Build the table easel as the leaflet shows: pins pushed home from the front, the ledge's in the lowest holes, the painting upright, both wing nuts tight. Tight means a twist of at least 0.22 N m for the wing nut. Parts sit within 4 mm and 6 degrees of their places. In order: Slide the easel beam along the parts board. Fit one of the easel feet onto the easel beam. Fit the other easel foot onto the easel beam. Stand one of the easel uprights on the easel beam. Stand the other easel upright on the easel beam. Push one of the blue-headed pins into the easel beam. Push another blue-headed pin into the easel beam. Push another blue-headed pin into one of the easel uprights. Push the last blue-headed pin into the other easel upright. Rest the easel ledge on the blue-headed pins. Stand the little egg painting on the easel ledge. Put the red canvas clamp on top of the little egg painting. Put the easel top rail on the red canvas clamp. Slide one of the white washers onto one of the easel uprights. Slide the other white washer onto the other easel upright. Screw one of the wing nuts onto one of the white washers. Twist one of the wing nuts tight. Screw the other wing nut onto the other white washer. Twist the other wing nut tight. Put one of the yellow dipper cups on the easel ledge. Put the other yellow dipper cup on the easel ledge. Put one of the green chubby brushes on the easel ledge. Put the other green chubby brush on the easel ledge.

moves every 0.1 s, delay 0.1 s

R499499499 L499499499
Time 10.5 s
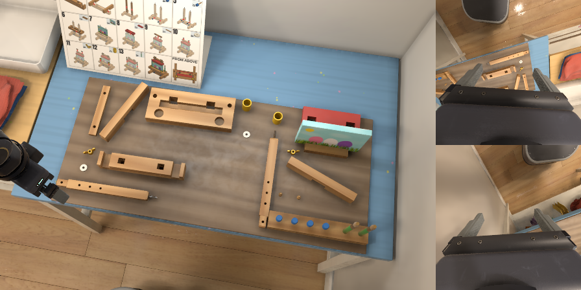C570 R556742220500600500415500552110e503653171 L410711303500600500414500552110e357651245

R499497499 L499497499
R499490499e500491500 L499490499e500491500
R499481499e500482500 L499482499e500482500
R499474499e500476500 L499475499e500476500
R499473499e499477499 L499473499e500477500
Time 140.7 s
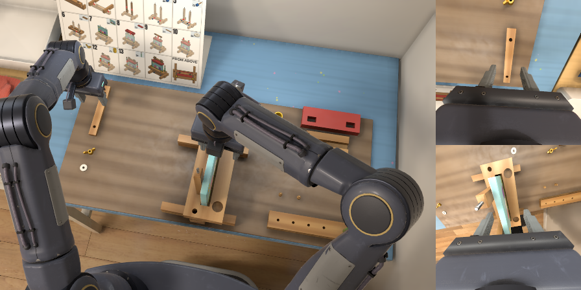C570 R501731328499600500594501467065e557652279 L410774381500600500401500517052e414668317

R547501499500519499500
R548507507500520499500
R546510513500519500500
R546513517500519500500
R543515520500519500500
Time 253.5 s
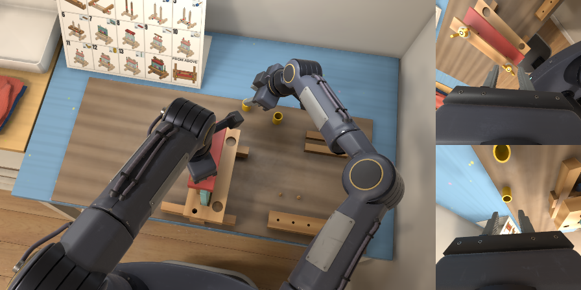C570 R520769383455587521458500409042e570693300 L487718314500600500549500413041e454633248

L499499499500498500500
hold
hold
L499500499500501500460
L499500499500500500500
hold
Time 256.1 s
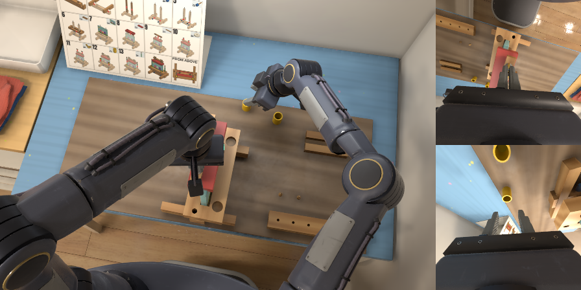C570 R519769383455587521458500409042e570693300 L487718314500600499400500509003e436630263

L500500500501555500500
L500500499501556500500
L500500500501556499500
L500500499501555499500
L500500499500556499500
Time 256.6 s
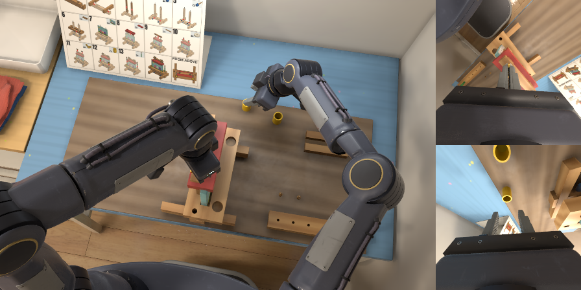C570 R519769383455587521458500409042e570693300 L487718314499600499453500588003e432631267

L500500499500556499500
L500500499500557498500
L500500499500556498500
L500500499500556499500e495502506
L500500498500556499500
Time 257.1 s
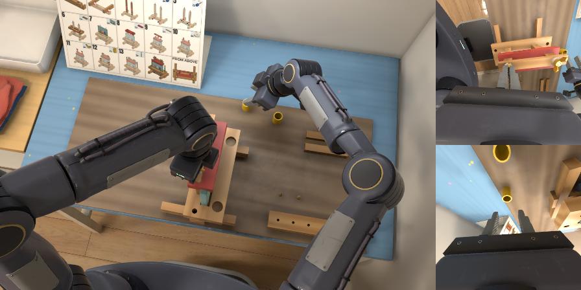C570 R519769383455587521458500409042e570693299 L487718315499600500549500587003e428632272

L500500498500556499500
L499500498500556499500
L499500498500557500500
L499500498500551500500
L499500499500534500500
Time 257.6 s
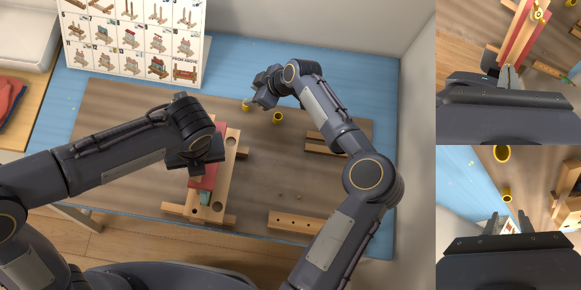C570 R519769383455587521458500409042e570693299 L487718315500600500599500517003e424633275

hold
hold
L500500499500500500500
hold
L500500498500500500538
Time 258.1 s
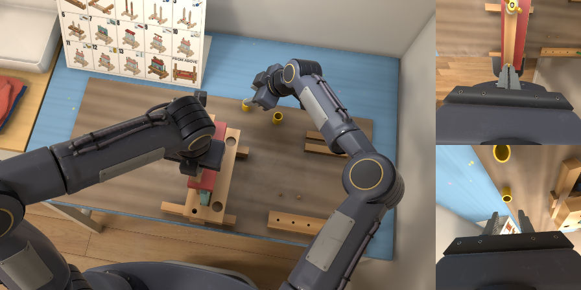C570 R519769383455587521458500409042e570693299 L487718315500600500597500477003e424634276

L499500498
hold
hold
hold
hold
hold
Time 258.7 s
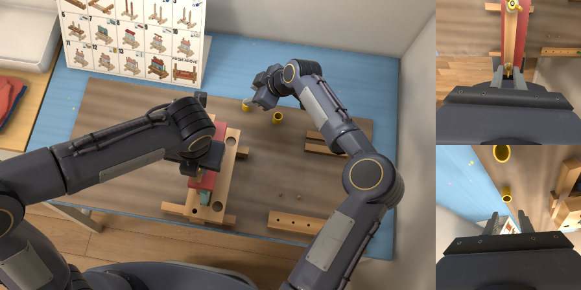C570 R519769383455587521458500409042e570693299 L487718314500600500597500477028e424634276

hold
L500500499500497500500
L500500499500480500500
L499499499500459500500
L499499499500447500500e507497491
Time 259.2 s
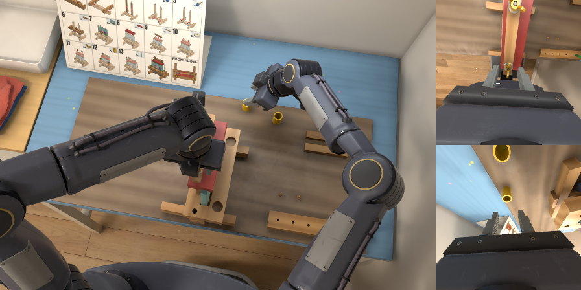C570 R519769383455587521458500409042e570693299 L488718314500600500599500488041e424634276

L499499499500444500500
L500499499500445500500
L499499500500445500500
L499500499500445500500
L500500499500444500500
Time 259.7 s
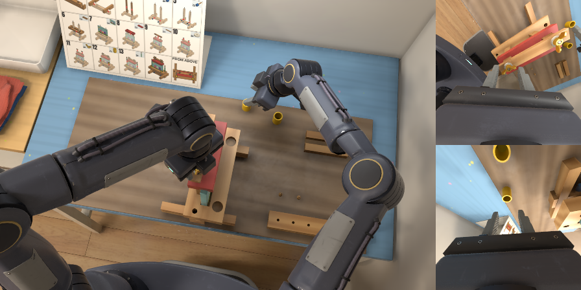C570 R519769383455587521458500409042e570693299 L487718314500600500566500575041e427632272

L500500499500445500500
L499499499500445500500e510498492
L499499499499444500500
L499499499499445500500
L499500499500444500500
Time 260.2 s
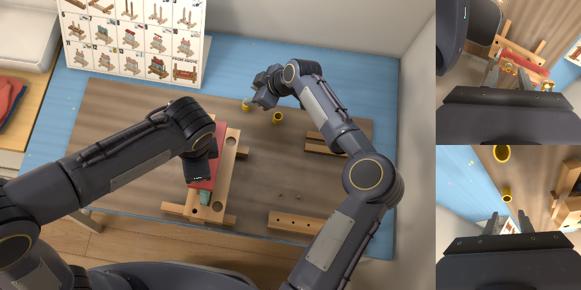C570 R519769383455587521458500409042e570693299 L488718314501600500473500596041e431631268

L499500498500445500500
L499499499500445500500
L500499499499444500500e512499491
L500499499500444500500
L500500499500444500500
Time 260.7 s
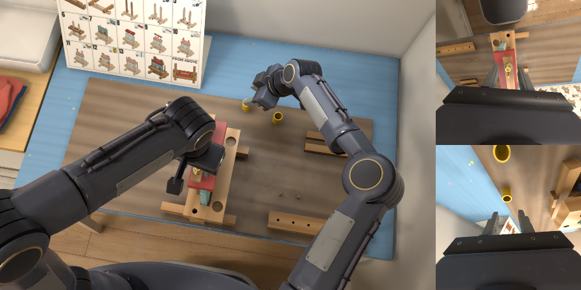C570 R519769383455587521458500409042e570693299 L487718314501600500404501530041e435630264

L499500499500445500500
L499499499500445500500
L499499499500446500500
L499500499500444500500e517501488
L499500499500445500500
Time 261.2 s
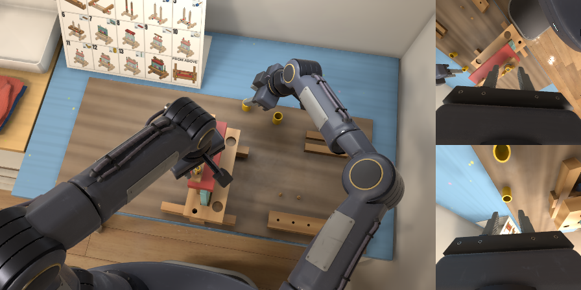C570 R519769383455587521458500409042e570693300 L488718314501600500424500435041e440630258

L500499499500444500500
L499499499500445500500
L499500499500445500500
L499500499500444500500
L499499499500449500500e522507486
